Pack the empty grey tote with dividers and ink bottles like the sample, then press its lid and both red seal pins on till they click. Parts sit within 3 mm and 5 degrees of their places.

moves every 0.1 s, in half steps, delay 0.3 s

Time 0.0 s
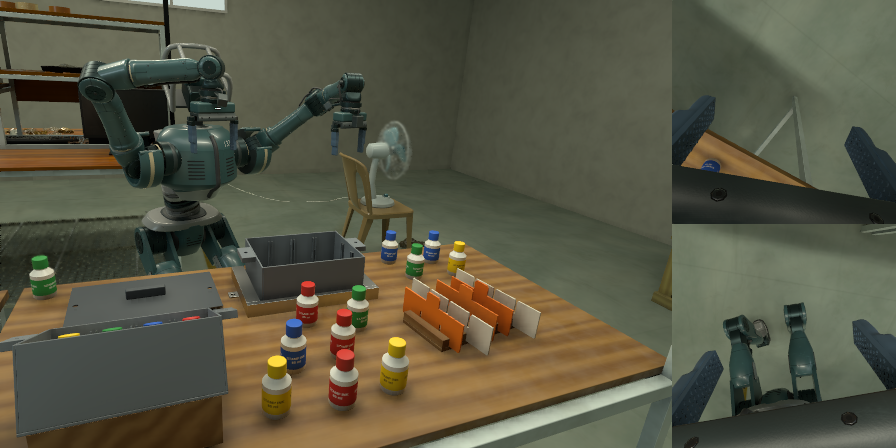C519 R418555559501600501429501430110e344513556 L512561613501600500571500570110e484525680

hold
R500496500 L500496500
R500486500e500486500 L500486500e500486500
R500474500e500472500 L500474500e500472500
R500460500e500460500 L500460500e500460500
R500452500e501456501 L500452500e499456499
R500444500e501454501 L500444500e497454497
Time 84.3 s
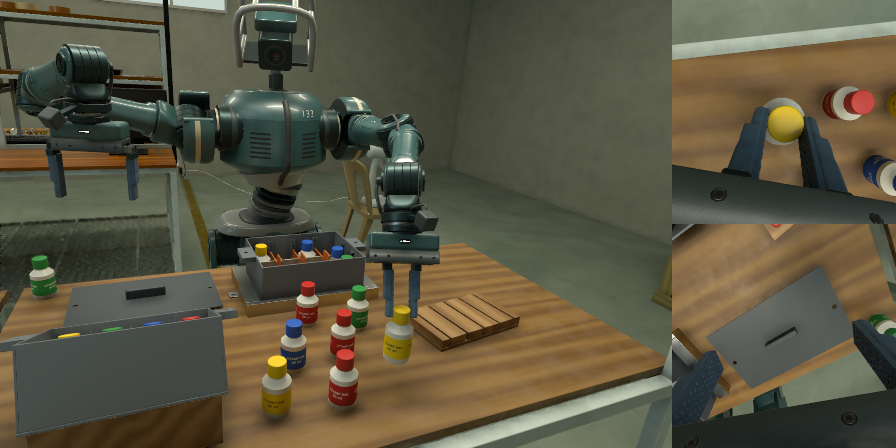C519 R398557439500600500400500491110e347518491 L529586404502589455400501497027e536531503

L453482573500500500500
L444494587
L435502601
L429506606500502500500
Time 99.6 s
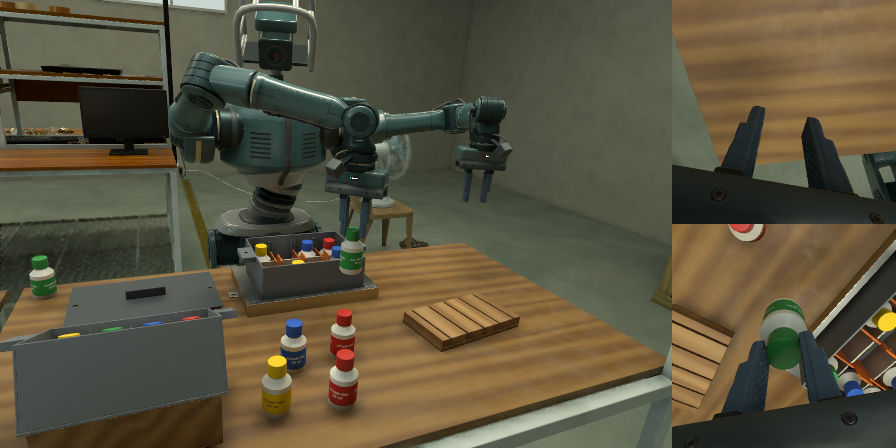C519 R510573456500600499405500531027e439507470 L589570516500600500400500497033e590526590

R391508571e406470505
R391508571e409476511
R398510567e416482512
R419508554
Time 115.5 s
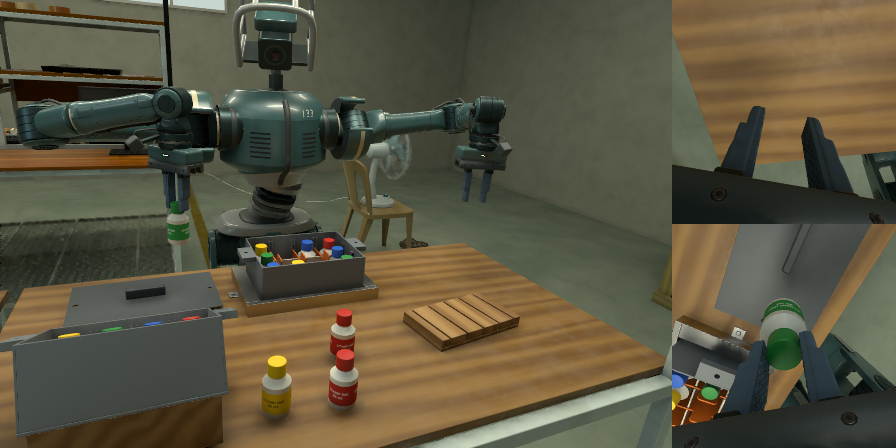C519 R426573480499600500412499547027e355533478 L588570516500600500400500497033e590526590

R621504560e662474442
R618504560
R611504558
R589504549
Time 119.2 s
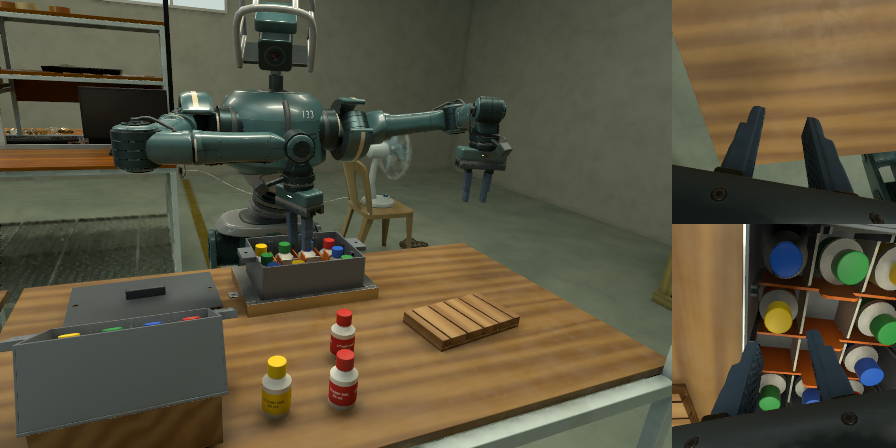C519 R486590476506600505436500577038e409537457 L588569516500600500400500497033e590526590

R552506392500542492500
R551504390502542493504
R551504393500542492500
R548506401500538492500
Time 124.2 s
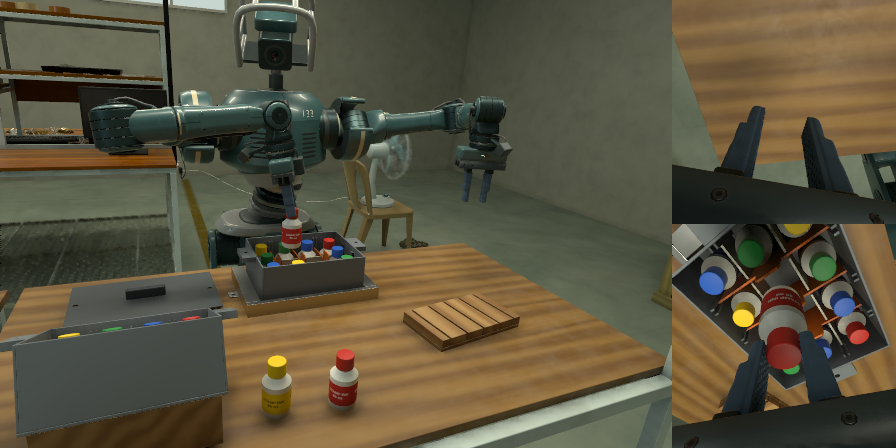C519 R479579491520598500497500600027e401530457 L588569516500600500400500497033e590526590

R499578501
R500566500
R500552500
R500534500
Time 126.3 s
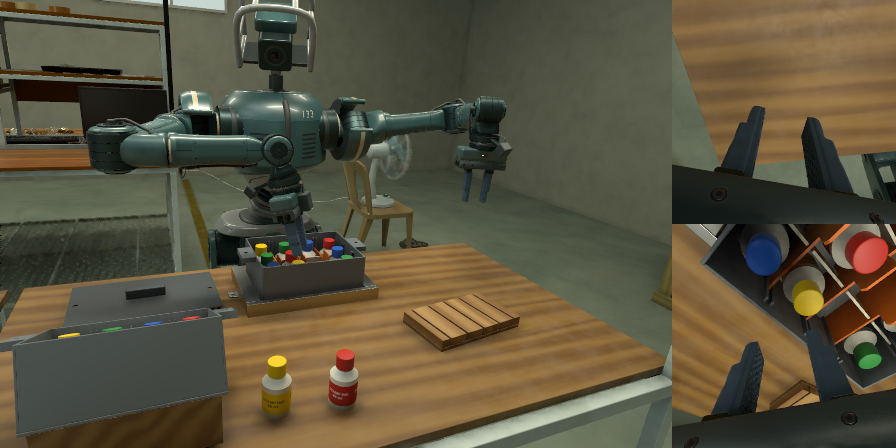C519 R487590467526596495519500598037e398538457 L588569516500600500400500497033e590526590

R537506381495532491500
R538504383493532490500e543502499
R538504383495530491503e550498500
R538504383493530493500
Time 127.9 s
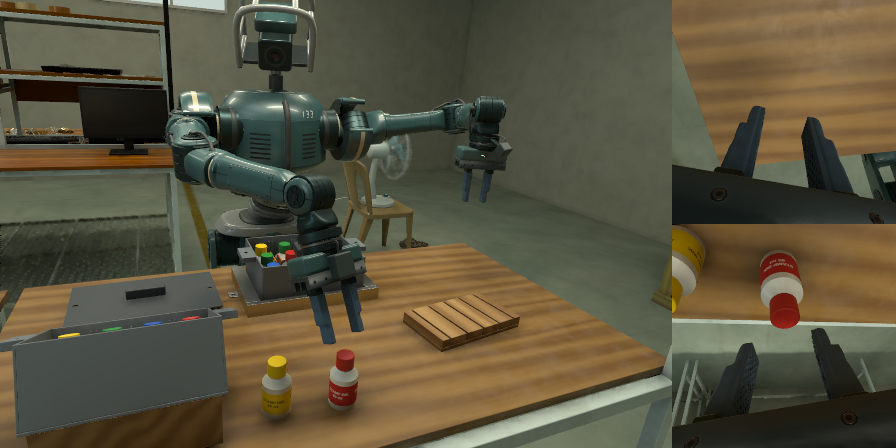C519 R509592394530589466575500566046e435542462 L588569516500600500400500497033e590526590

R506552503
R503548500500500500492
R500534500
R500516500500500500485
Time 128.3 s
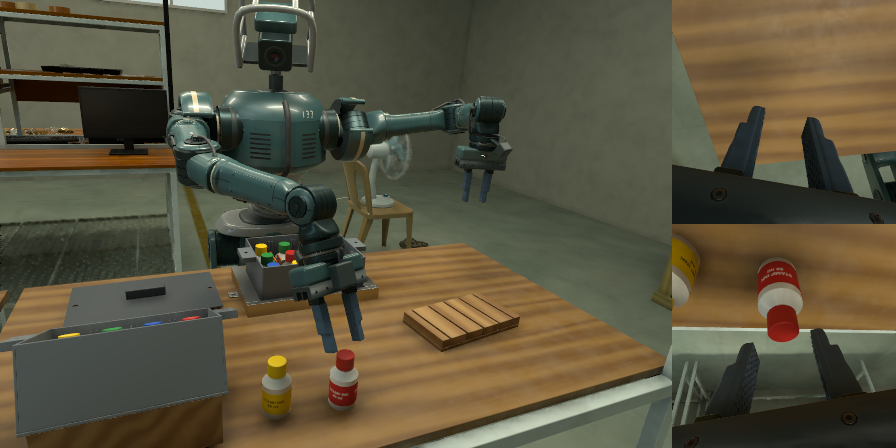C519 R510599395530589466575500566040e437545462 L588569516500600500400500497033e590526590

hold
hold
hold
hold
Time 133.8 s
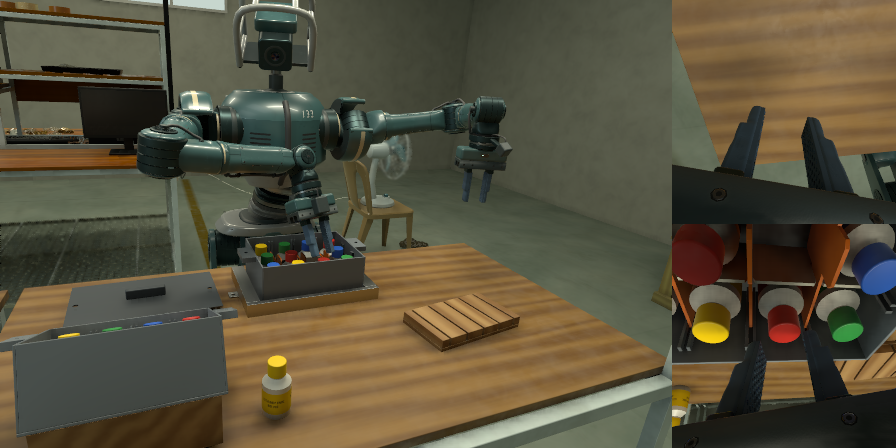C519 R498594481530589466576500565033e420538457 L588569516500600500400500497033e590526590

R481506368500536500500e472494499
R479504369500536500500e483504499
R479506369499534501504e492508500
R479506369499534501500
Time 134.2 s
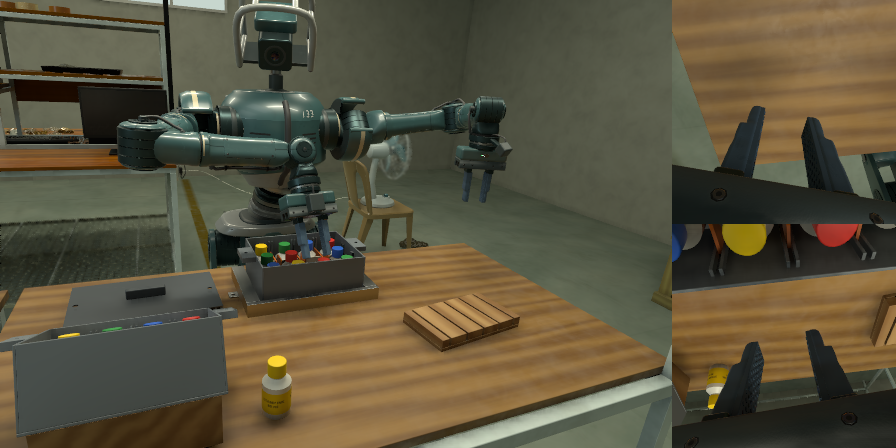C519 R494590455521589460589500545037e410535457 L588569516500600500400500497033e590525590

R481508370500534500500
R484506371499534499500
R482506372497534500504
R482506375499534501500
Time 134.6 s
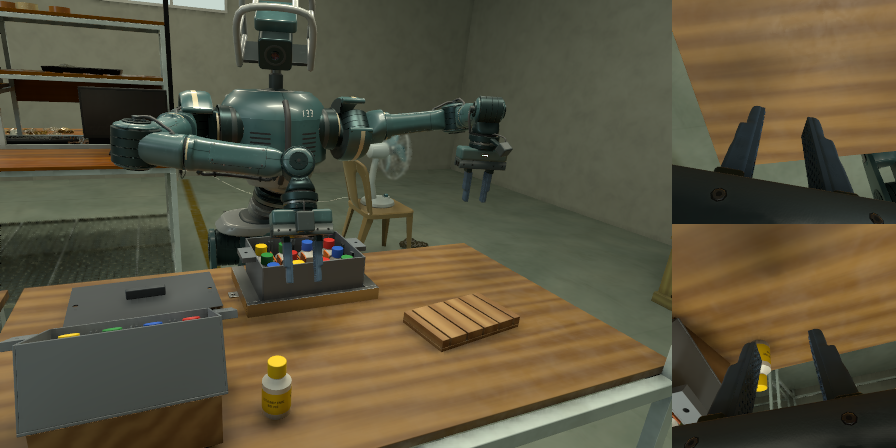C519 R490591427509589456598500521041e410536457 L588569516500600500400500497033e590526590

R485504383500532500500
R489504406499526499500
R494504435497518500500
R497502467
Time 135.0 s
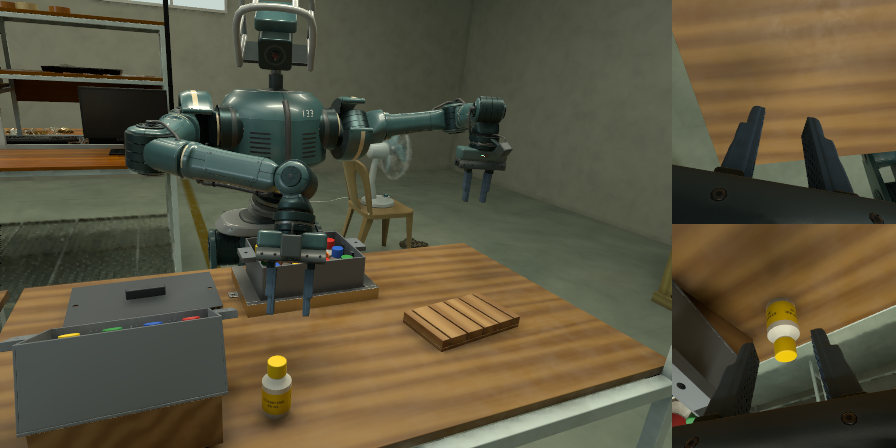C519 R486592400498590455600500496045e421538458 L588569516500600500400500497033e590526590

R502500490
hold
R501500501500500500500
R501504501
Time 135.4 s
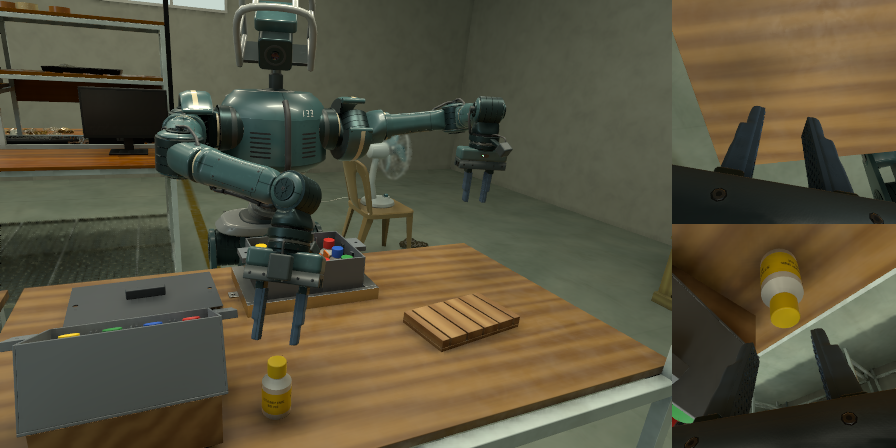C519 R484592389493589456599500486045e428539459 L588570516500600500400500497033e590526590

R504520502
R507540502500500500495
R506550500
R503548500500500500495
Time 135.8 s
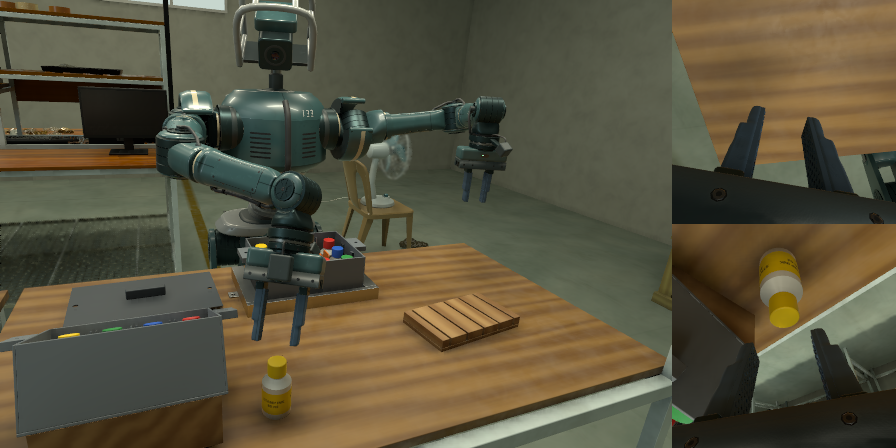C519 R484594389494589455599500486045e429540459 L588569516500600500400500497033e590526590

R500534500
R501516501500500500485
R500504500
hold
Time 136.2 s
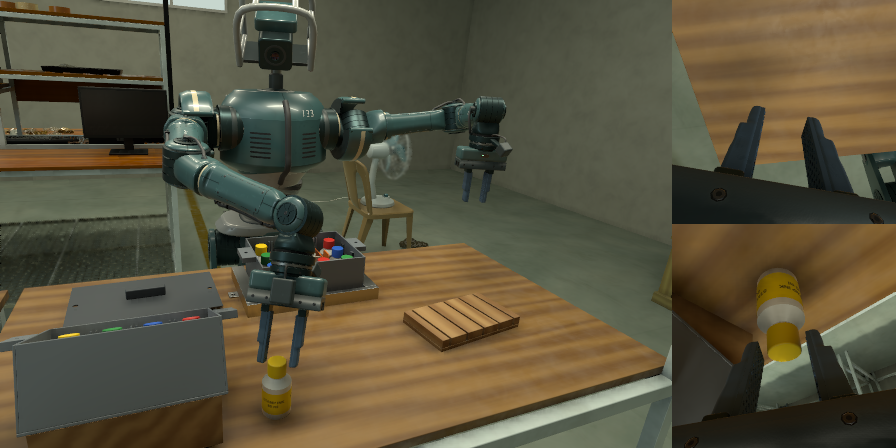C519 R485603389493589456599500485037e430544460 L588569516500600500400500497033e590526590

hold
hold
R500500500500500500494
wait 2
R500476500
R500448500
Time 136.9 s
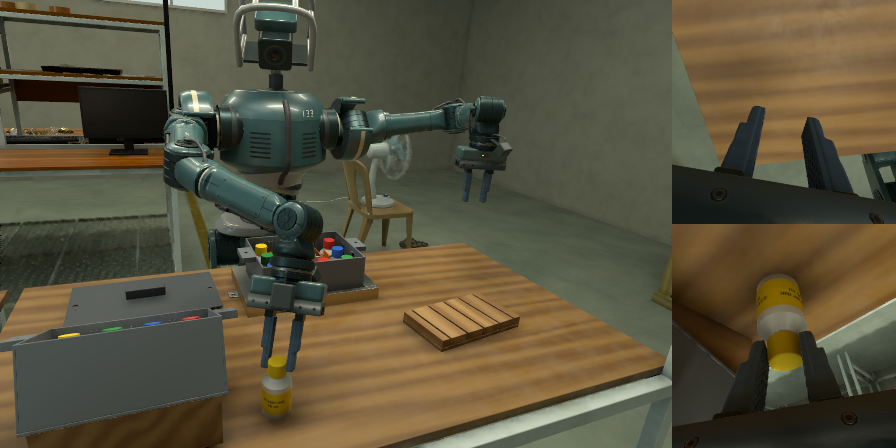C519 R485604389494589456599500485027e431545460 L588569516500600500400500497033e590526590

R501414499
R501396501
R501386510500496500500
R502394526500490500500
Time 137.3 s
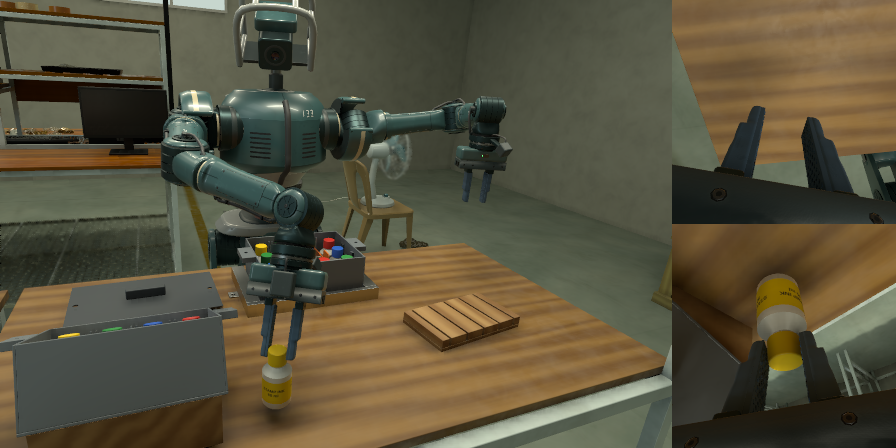C519 R485594389493589456599500486027e430540460 L588569516500600500400500497033e590526590

R504426554500476500500
R507462581500464500500
R507486605500456500500
R511498621500448500500
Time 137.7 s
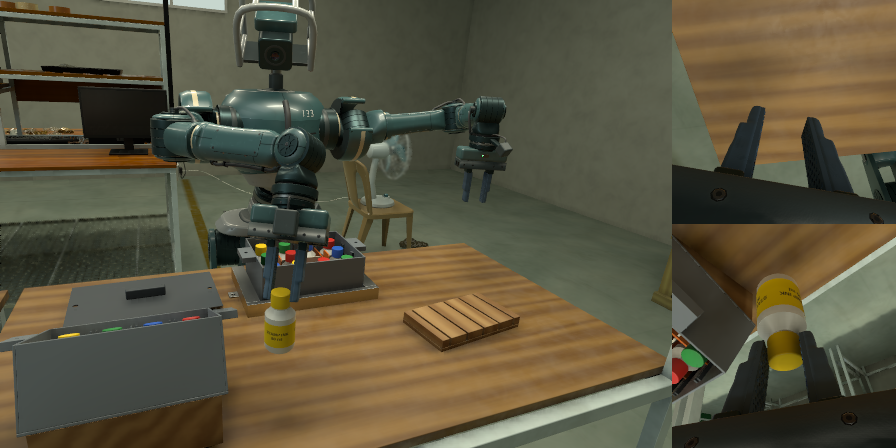C519 R486573395497589455600500494027e423530458 L588570516500600500400500497033e590526590

R511504632500444500500e428496499
R510508635503442500500
R512508636503442500500
R513508638503442500500
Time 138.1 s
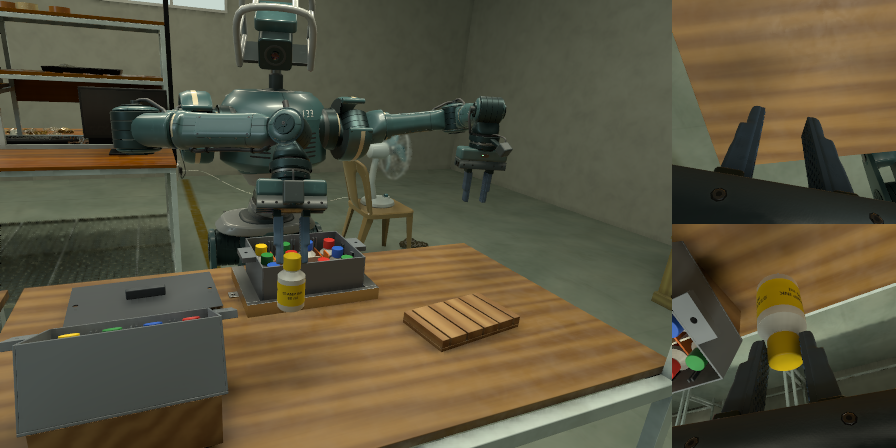C519 R488572419513589456596500530027e406529457 L588570516500600500400500497033e590526590

R512506639500442500500
R510506638500442500500
R510506638503442500500
R512508639503442500500e507498499
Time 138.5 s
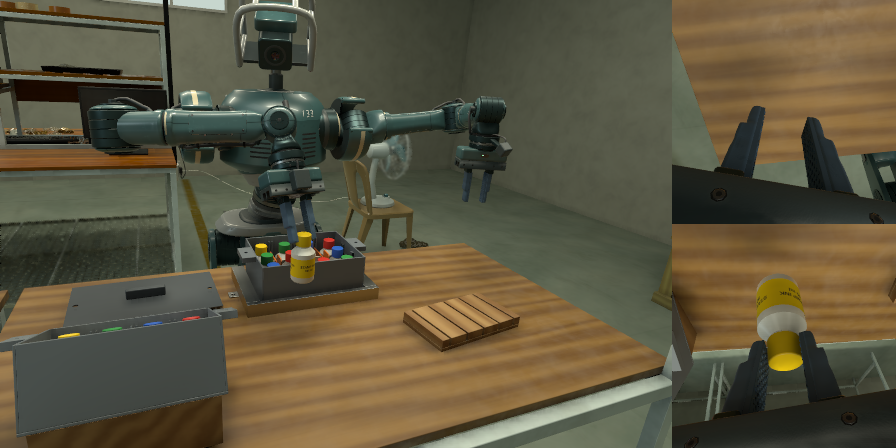C519 R490573444528589464579500562027e400529457 L588569516500600500400500497033e590526590

R510508640503442500500
R509506636500444500500
R507504616500450500500
R507502589501462499500
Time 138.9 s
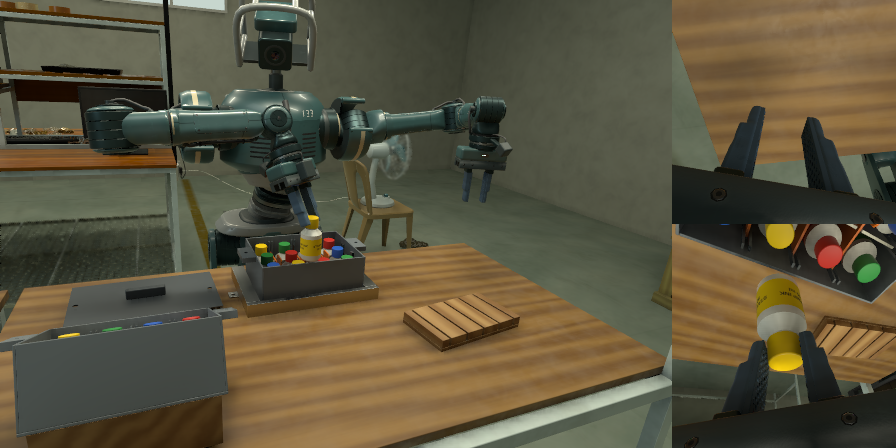C519 R492574476541589480542500591027e400529457 L588569516500600500400500497033e590525590

R502502555503478500500
R502502526501490501500
hold
hold
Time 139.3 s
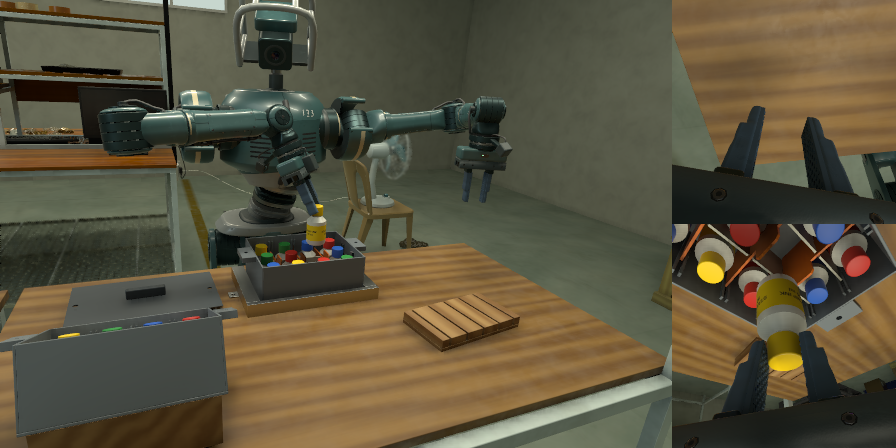C519 R493575496545589493516500599027e406530457 L588569516500600500400500497033e590525590

hold
R497518500
R497540500
R499562501e497534497
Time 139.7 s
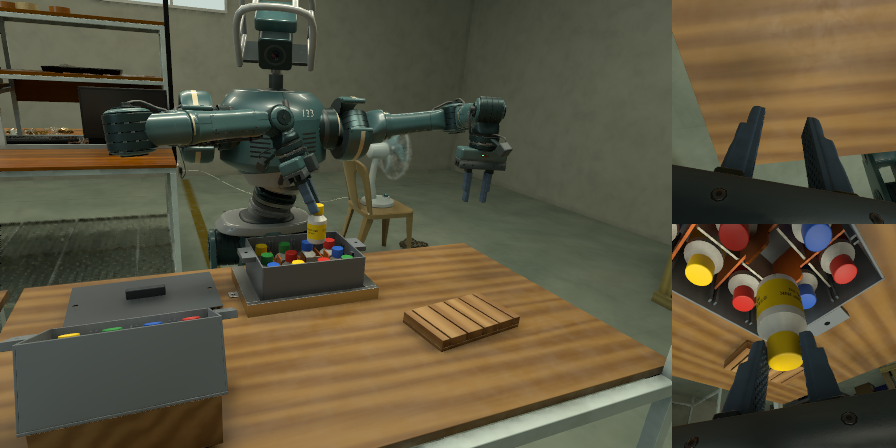C519 R493575496545589493514500599027e407530457 L588569516500600500400500497033e590525590

R499574501e500538497
R499580501 Le499494501
R500578500
R500566500
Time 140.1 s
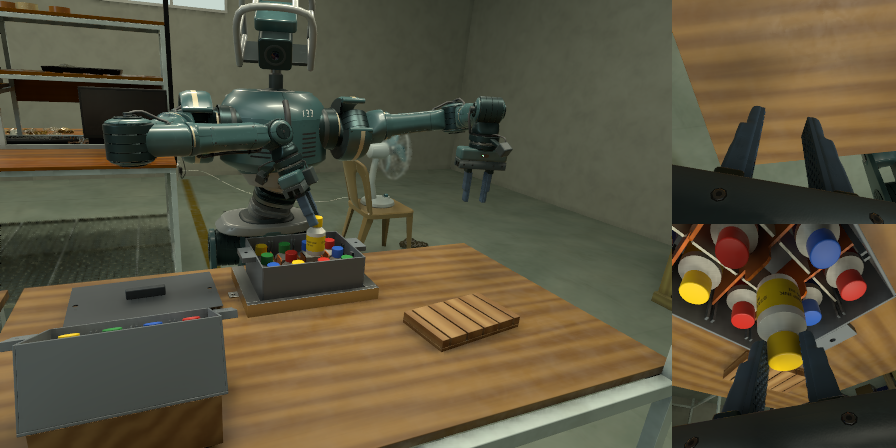C519 R492587496545589493515500599027e406537457 L588570516500600500400500497033e590526590

R499554501
R500534500
R500516500500500500510
R500504500500500500506
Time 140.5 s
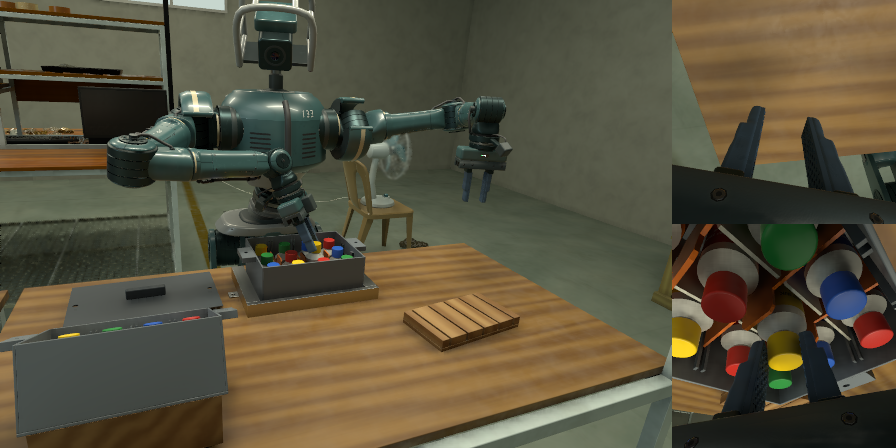C519 R492600496545589493515500599027e406544457 L588569516500600500400500497033e590525591

R500502500
hold
hold
hold
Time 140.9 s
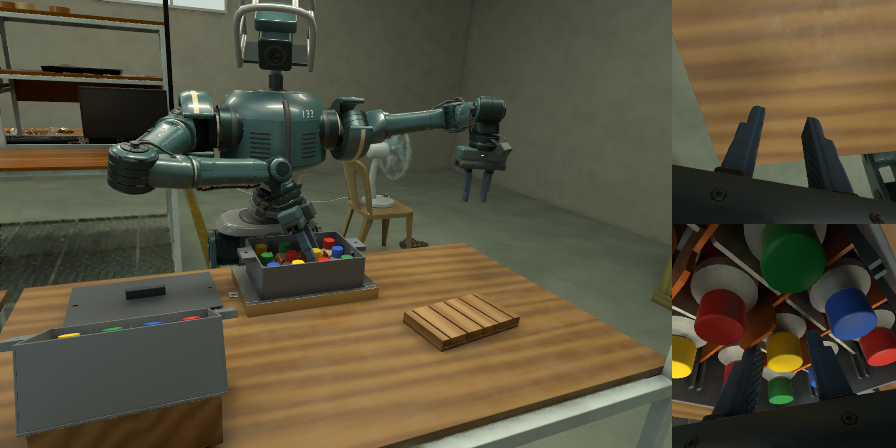C519 R492603497545589493514500599037e406547457 L588569516500600500400500497033e590525591

hold
hold
R500476500
R496450498
R473432492501494504500
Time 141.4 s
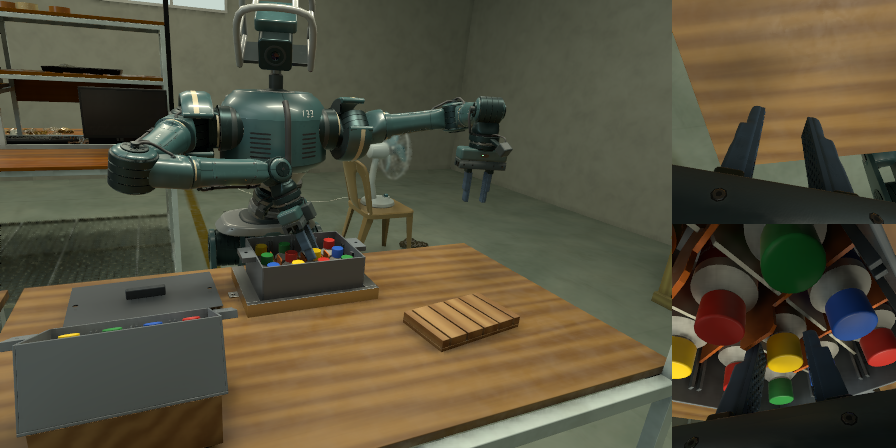C519 R492603496545589493515500599033e406547457 L588569516500600500400500497033e590525591

R444434484501488510503
R411462471501480518500e406452511 Le500500500
R385494465501474524500e382470522
R371510461501470524500e371484538
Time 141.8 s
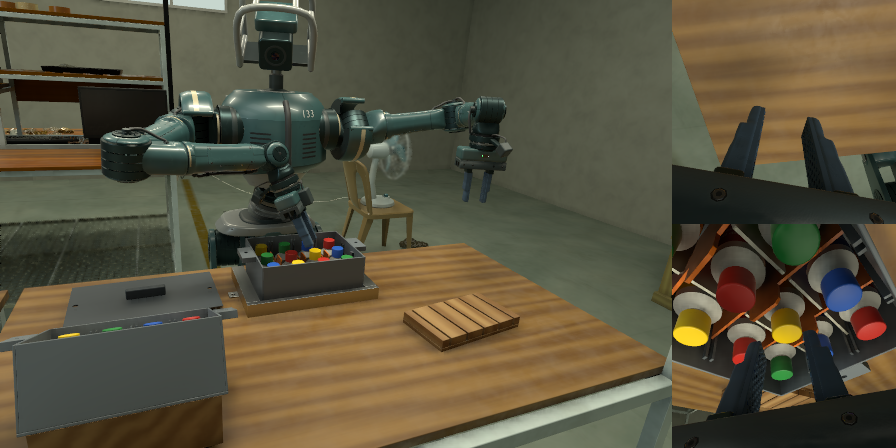C519 R487591495542591495511500599034e400539457 L589570516500600500400500497033e590525591

R367512460499470525500
R367512460499472525500
R370514460498472524503
R374514458496474523500
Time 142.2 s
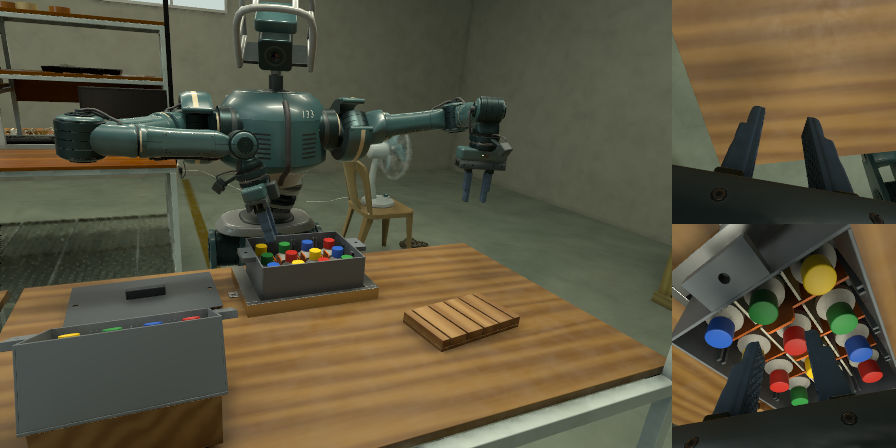C519 R462591487527596502491501600036e374534464 L588569516500600500400500497033e590524591

R374514458495478521500
R378516460495480518500
R380516462497482517504
R384516460497486514500
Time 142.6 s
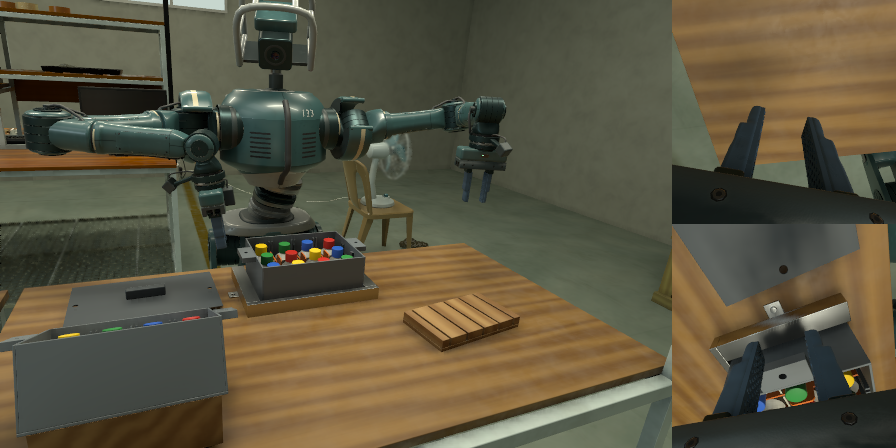C519 R439593480514599503474500597036e358535475 L588569516500600500400500497033e590525591

R391516462497488511500
R411514471497490508500
R437510479498494507500
R467506487
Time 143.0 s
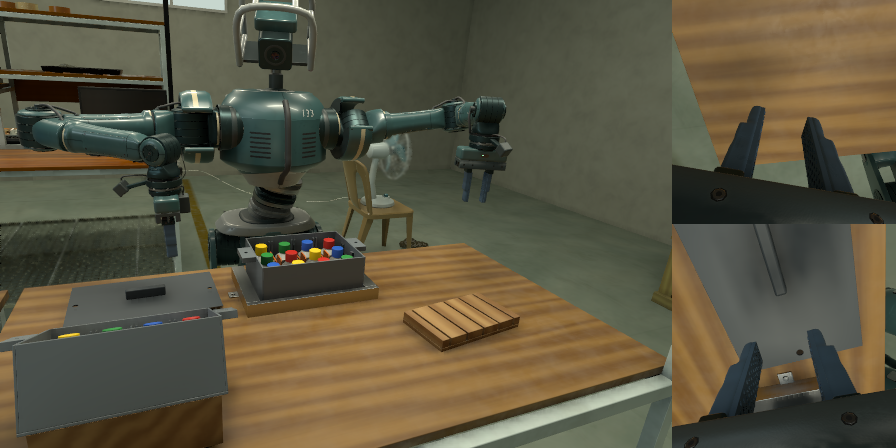C519 R414596471504600502463500593040e342537493 L588569516500600500400500497033e590525591

hold
R499500499499500501500
R501500501
hold
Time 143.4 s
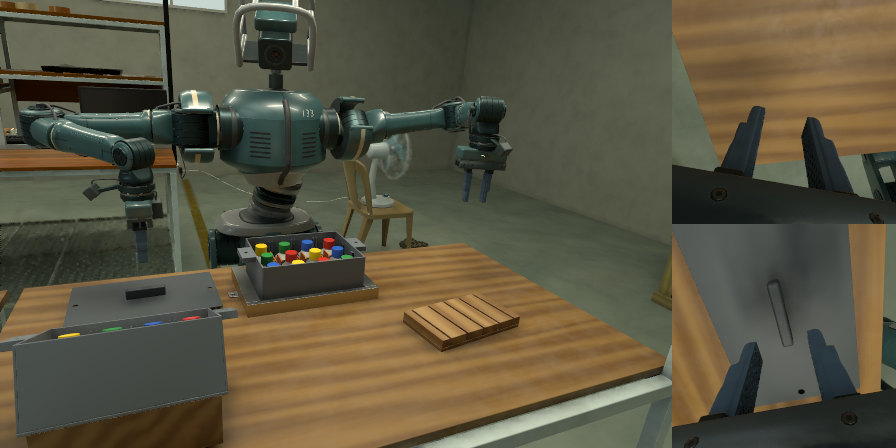C519 R403598468501600501460500591040e337537504 L588569516500600500400500497033e590524591

R500504500
R501524499
R502546496500498500493
R501568499
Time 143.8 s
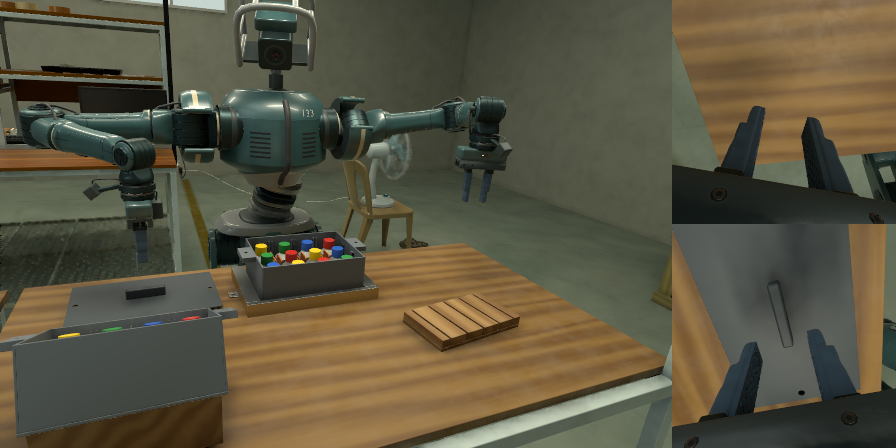C519 R403598468500600500459500591040e337537504 L588569516500600500400500497033e590524591

R501578499500500500488
R500574500
R500560500
R500536500
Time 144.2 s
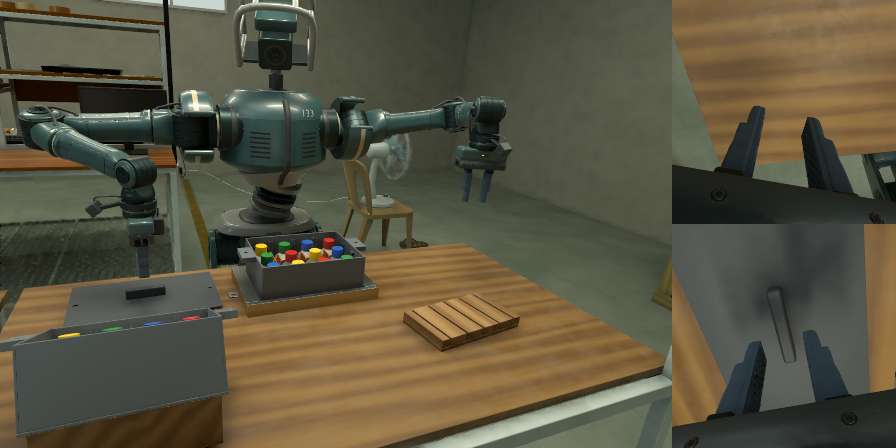C519 R403611467500600500459500591026e338538501 L588569516500600500400500497033e590524591

R500516500500500500481
hold
hold
R500500500
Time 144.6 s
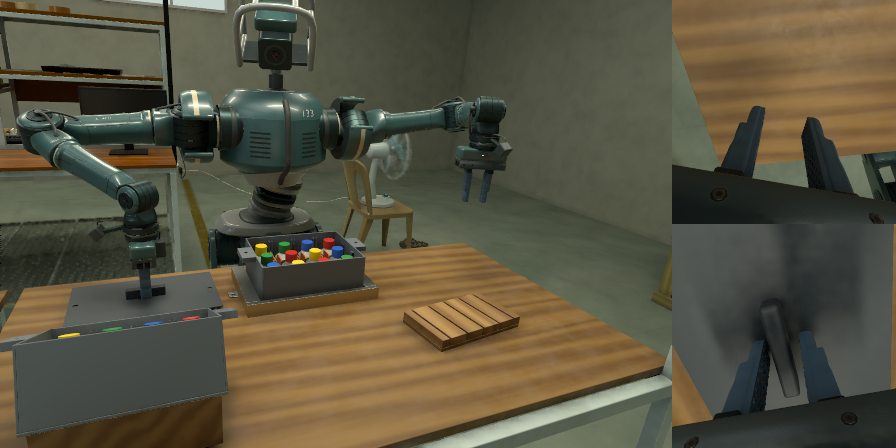C519 R403619467500600500459500591017e340539498 L588569516500600500400500497033e590524591

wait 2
R500476500
R500450500
R501420499
R500400500
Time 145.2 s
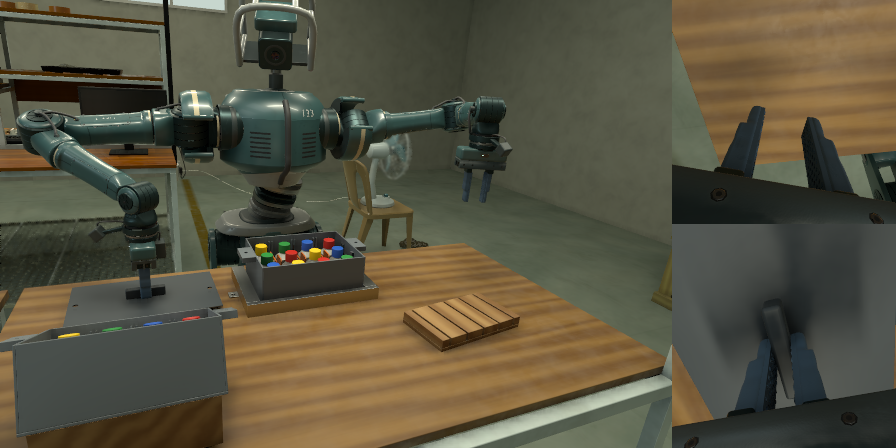C519 R403620467500600500459500591013e340539498 L588569516500600500400500497033e590524591

R503388500
R514394501
R552420501
R592452499500500500500e553484407 Le499500501
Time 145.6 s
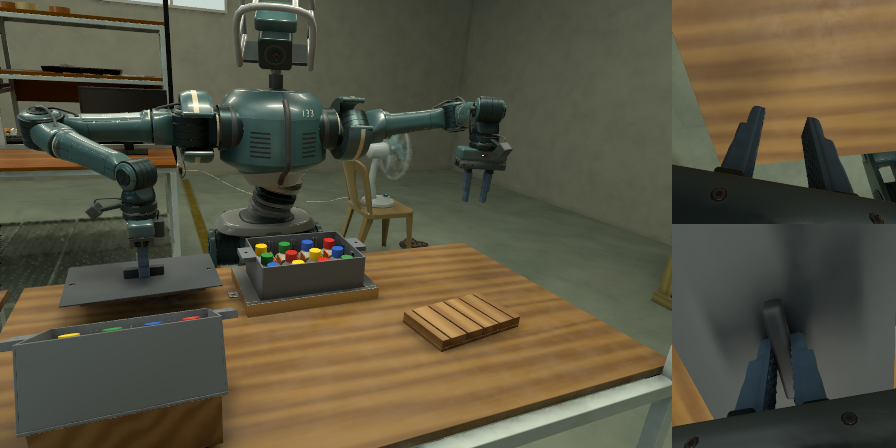C519 R403604467500600500459500591013e338537502 L588569516500600500400500497033e590524591

R619480499500502500500
R626494498
R630502502
R630504502499502499500
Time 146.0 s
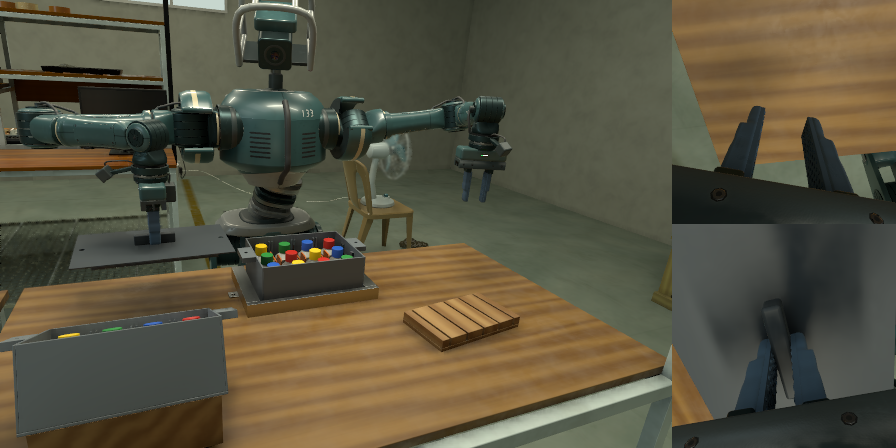C519 R416587467500600500459500591013e347534486 L588569516500600500400500497033e590524591

R632504501
R632504501e628490435
R632504501500502497500e629490451 Le501506499
R629504501e629492465
